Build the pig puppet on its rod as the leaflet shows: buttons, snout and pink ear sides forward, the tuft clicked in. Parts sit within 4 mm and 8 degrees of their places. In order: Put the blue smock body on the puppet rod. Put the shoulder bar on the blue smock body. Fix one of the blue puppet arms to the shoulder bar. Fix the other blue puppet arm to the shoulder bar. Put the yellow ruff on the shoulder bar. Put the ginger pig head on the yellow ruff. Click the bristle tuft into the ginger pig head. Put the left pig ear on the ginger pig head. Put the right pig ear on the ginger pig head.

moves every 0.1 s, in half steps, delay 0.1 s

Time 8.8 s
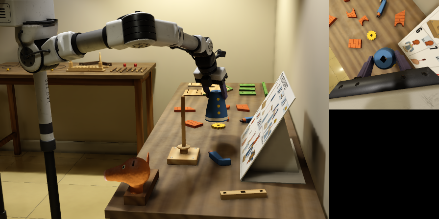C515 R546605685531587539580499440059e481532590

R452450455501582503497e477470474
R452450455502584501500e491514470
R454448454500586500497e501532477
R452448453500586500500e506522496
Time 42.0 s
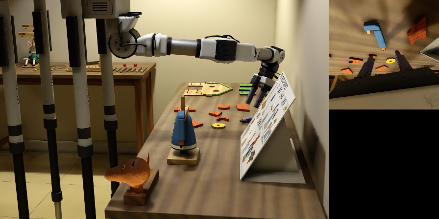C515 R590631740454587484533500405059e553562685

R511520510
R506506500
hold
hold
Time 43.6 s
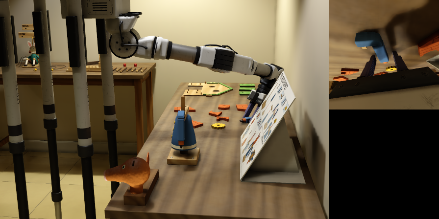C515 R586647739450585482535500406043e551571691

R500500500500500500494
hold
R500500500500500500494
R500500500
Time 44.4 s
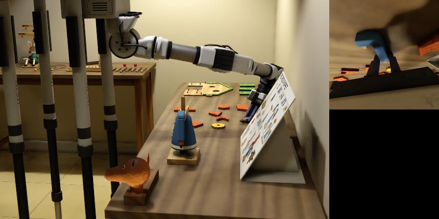C515 R586647739450585482535500406025e551571691

hold
hold
R500500500500500500494
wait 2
R500476500
R497452495501498498500
R487436477503484490500
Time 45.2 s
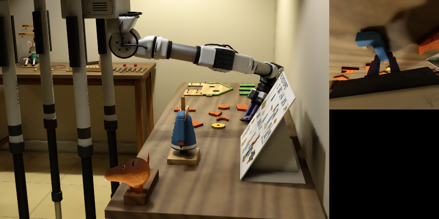C515 R586644739451585482535500406024e551571690

R469440452508466482500
R456454433512448475500e490456369
R451470425517438472500
R452480428522432471500
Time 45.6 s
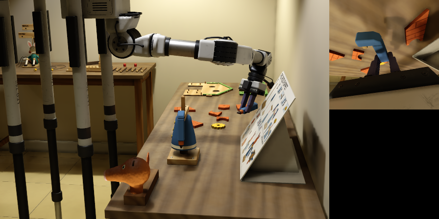C515 R579633729469592476558499419024e551561671

R454480433526430473500
R456482440529428476500
R456482446534428479500
R455482450537428483500
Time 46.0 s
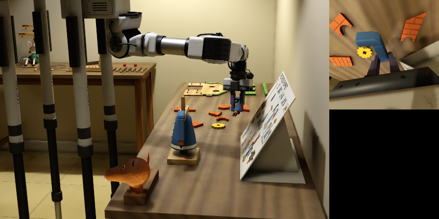C515 R570629716498599487590496456024e542555644

R453480451540428488500
R452482453540428492500
R450482452541428496500
R448480454541428503500e375544418
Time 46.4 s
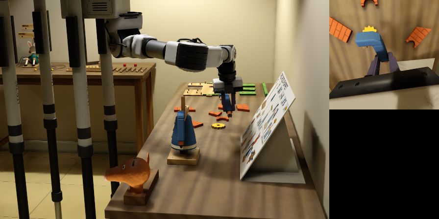C515 R560625707507598517600492504024e520556619

R444478452542428507500
R442478452540428513500
R441476447539428517500
R438474444538426521500
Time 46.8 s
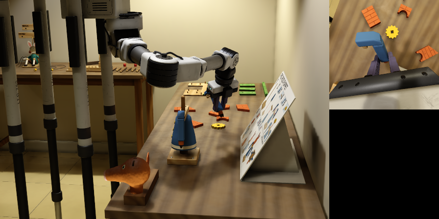C515 R548620697488590543586488549024e497565605

R435474441536426526500
R430472436532426531500
R428470429527426534500e515500505
R427468422521430532500e518454497
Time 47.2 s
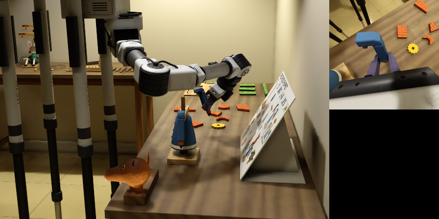C515 R535615684451573548555483582024e490571604

R425466415517436533500e519414493
R429476414510448528500e511402493
R439490422507460523500e506416496
R460512441502476513500e508438502
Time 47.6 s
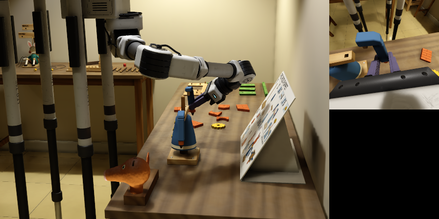C515 R520610668422556529522480596024e492558603

R481528462500490506500e510456503
R493526481e511480506
R498512493e509488505
Re502498501
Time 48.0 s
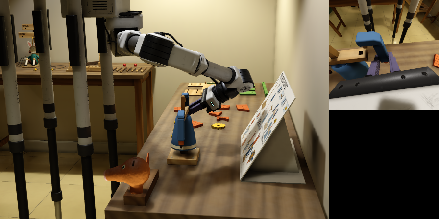C515 R515614662418552524516480597024e493548603

hold
hold
hold
hold
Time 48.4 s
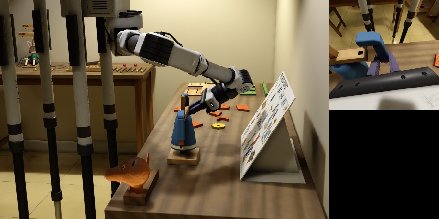C515 R515614662418552524516480597024e493548603

hold
R502498501
hold
hold
hold
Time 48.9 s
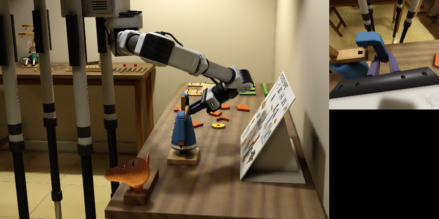C515 R516614662418552524516480597024e494548603

R500506487
R502510475
R500514479
R501516490
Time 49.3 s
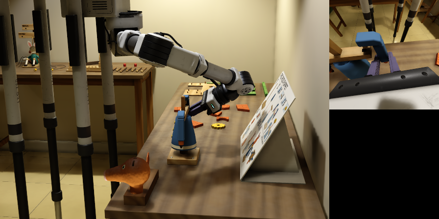C515 R516615659418552524516480597024e493549603

R501520498
R500522500
R500520500500504500500
R503514499498510499500
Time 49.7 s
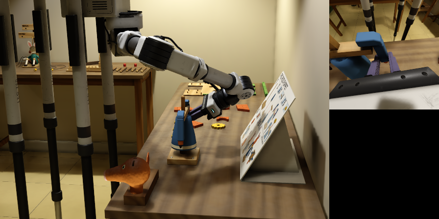C515 R516619658418552524516480597024e493551603

R503508497498514499500
R503504499498514499500
hold
hold
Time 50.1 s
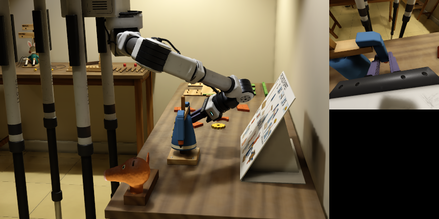C515 R516621658421553531524481595024e491552602

hold
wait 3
R498502499
hold
hold
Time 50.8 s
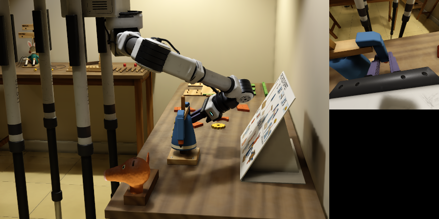C515 R516621658421553531525482595024e490552602

R500500500500500500500
R500500500500500500516
hold
hold
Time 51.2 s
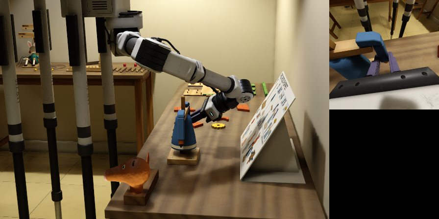C515 R516621658421553530525482595024e490552602

hold
hold
hold
hold
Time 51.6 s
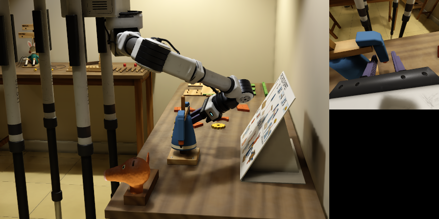C515 R516621658421553531524482595040e490552602

hold
R521486494
R542474488
R559466498497500495500e537478514
R565470521495498488500e546472519
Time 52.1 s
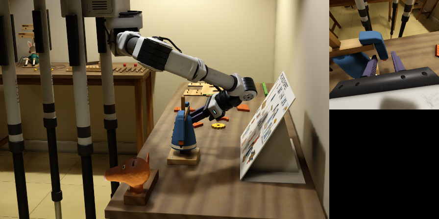C515 R520618657421553530524482595040e492551603

R559492563490494474500
R548522604485490462500
R540546622482488450500
R542554625482488444540
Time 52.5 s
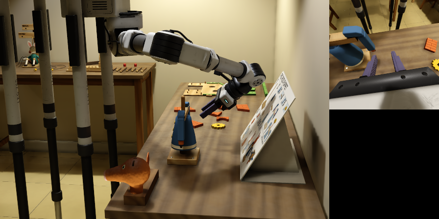C515 R532617667429567524518485597040e503547607

R544556624484488438540
R545556626485488436540
R547554627487488437540
R545552626489488442530
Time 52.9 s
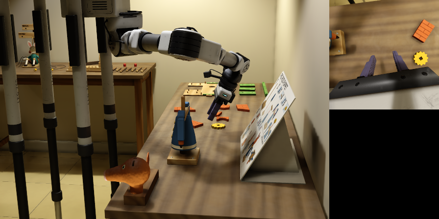C515 R541628692460591508505493600055e517546616

R543548621494490452500
R536542610498492461500
R527532586498496472500
R518522561499498483500
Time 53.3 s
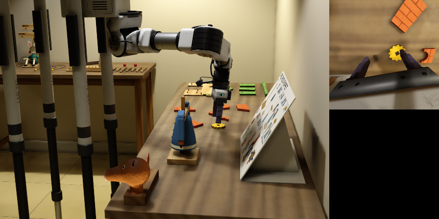C515 R550637716492600500496499600085e535547634

R511512531501498492500
hold
R500502500
hold
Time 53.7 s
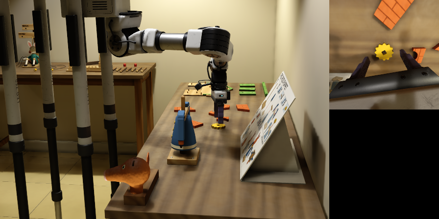C515 R553640724500600500494500600085e540549642

R500504500
R498514499500498500500
R497526501500496500497
R497532501
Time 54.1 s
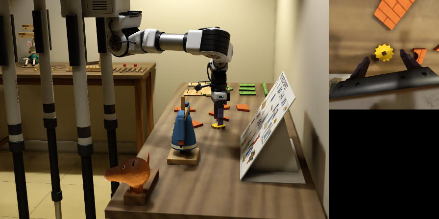C515 R552642724500600500494500600085e540550642

R500530500
R500520500500500500497
hold
R500500500500500500497
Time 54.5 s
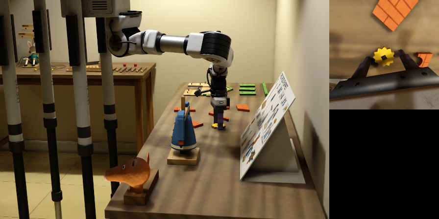C515 R552647725500600500493500600079e541553643

hold
R500500500500500500497
R500500500
R500500500500500500497
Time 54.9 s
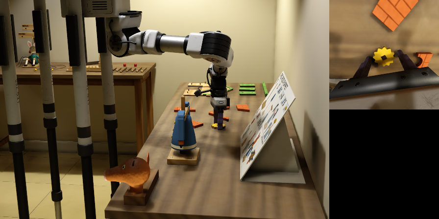C515 R552647725500600500493500600073e541553643

hold
R500500500500500500497
hold
R500500500500500500497
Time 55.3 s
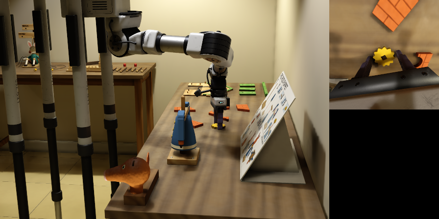C515 R552647725500600500493500600067e541553643

hold
R500500500500500500497
hold
R500500500500500500497
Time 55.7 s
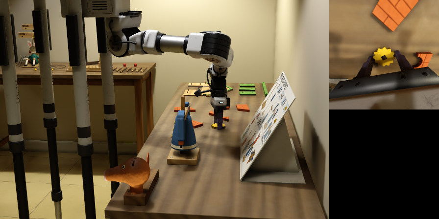C515 R552647725500600500493500600061e541553643

hold
R500500500500500500497
hold
R500500500500500500497
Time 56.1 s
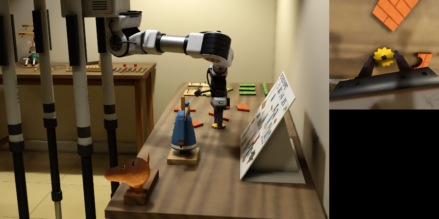C515 R552647725500600500493500600055e541553643

hold
R500500500500500500497
R500500500500500500497
R500500500500500500497
R500500500500500500497
R500500500500500500497
R500500500500500500497
R500498500500500500497
R500486500500500500497
R500472500500500500497
R500458500500500500497
R500452500500500500497
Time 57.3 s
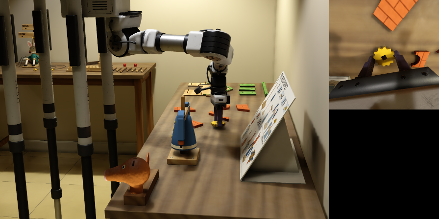C515 R552644725500600500493500600055e541551642

R500456500500500500497
R500468500500500500497
R500482500500500500497
R500494500500500500497
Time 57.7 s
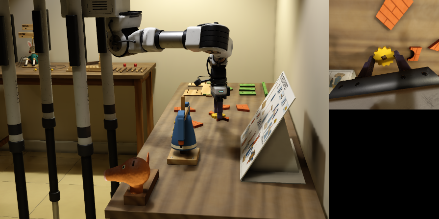C515 R552636725500600500493500600055e540546641

R500500500500500500497
R500500500500500500497
R500500500500500500497 B499500500
R500500500500500500497 B492497500
R500500500500500500497 B479492500
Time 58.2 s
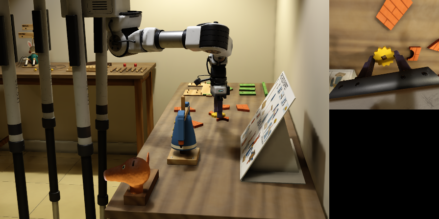C515 R552635725500600500493500600055e540545641

R498498499500500500497 B464486500
R496496499500500500497 B452482500
R497496501500500500497 B445479500
R500500500500500500497 B445479500
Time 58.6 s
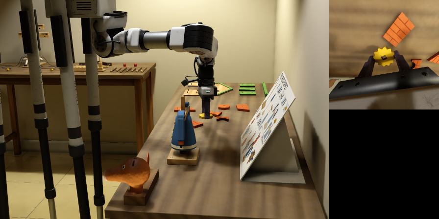C515 R536635722500600500493500600055e527545639

R500500500 B451482500
R500500500500500500497 B461486500
B476491500
B491496500
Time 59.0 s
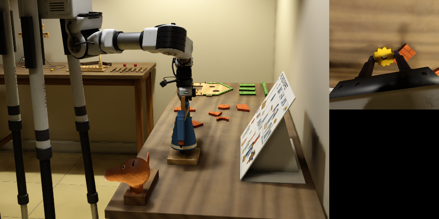C515 R516635718500600500493500600055e505545635

hold
hold
hold
hold
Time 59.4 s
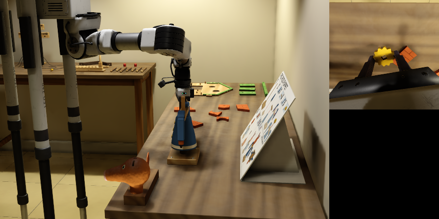C515 R515635718500600500493500600055e503545634

hold
hold
R496486480500512500500
R493470458500526500500
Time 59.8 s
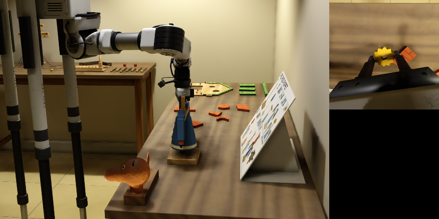C515 R515635718500600500493500600055e503545634

R489450431500544500500
R485438415500558500500
R485432405500570500500
R483434404499578502500
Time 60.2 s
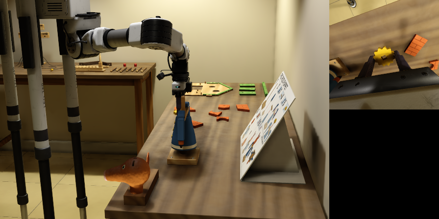C515 R513624703500600500526500596055e493539623

R483436408499582502500
R485438411497584501500
R484438413498582499500
R484438413500582500500
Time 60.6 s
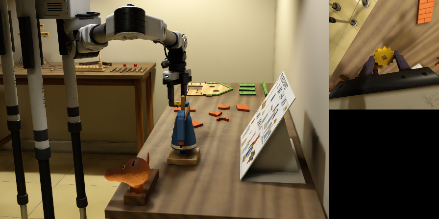C515 R509611685500600500575500566055e474528608

R484440413500582500500e396490456
R484442413499582502500e400506459
R485446409499582502500
R485450405499580502500e395482481
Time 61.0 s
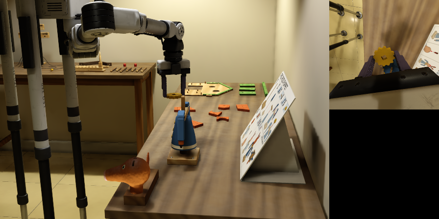C515 R506599667500600501599500514055e452524599

R481456402499572502500e399508480
R483462402500560500500e405520482
R487472418498542499500e427510491
R491480443497526501500
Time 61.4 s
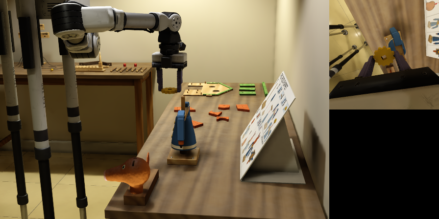C515 R502590647500600501594501466055e431525595

R495490471499512502500
R499496489500504500500
hold
hold
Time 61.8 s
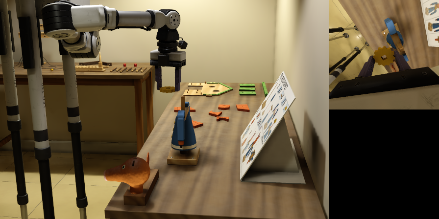C515 R501588642499600501591501458055e424524595

hold
hold
hold
R502500501
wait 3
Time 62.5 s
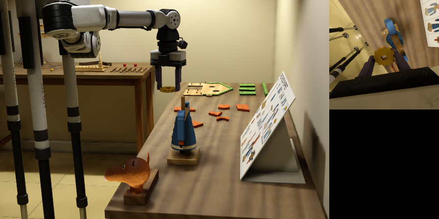C515 R501588642499600500591501459055e424524595

R520502490
R542502482
R554504475
R554506475500502500500
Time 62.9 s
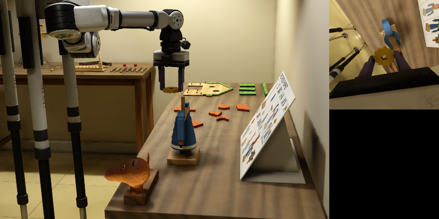C515 R505588640499600501591501459055e427525595

R537514483
R520522492
R505530497
R503536499
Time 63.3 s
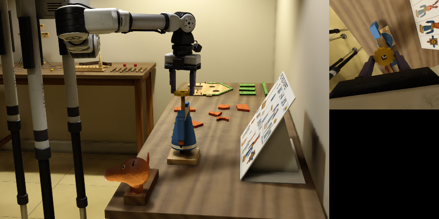C515 R513591636499600501591501458055e434527595

R500546500
R500554500
R500548500
R500532500
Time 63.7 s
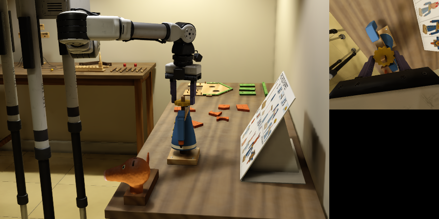C515 R513600636499600501591501458055e435531594

R500516500
hold
hold
R500502500500500500514
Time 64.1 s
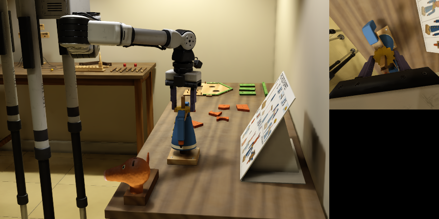C515 R513604636499600501591501458055e435533594

hold
hold
hold
hold
hold
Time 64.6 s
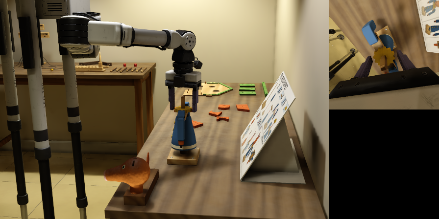C515 R513605636499600500591501458069e435533594

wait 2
R500478500
R500454500
R500430500
R497424495
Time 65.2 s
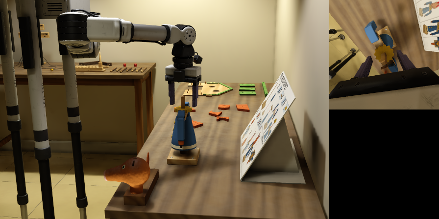C515 R513599636499600501591501458069e435531594

R487442468500512500500
R472474436499524502500
R458508409500538500500
R452530396500548500500
